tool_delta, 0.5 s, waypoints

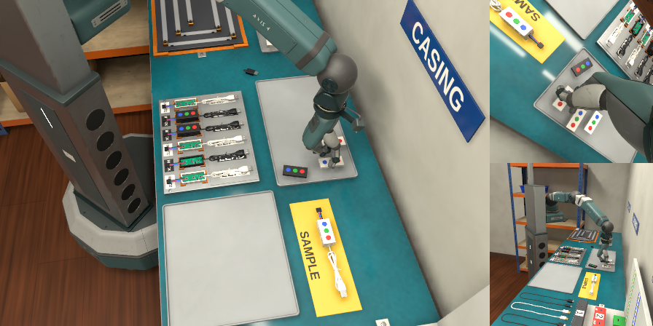R 204 809 590, 59 80 7, -80 60 -9, 0, tips 52 62 108, 21 42 63, 5 46 117. Base. Camera 846, -1 82 57, 100 1 0

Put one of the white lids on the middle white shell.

R502500508t502495501i500500501m500500500 B500500500
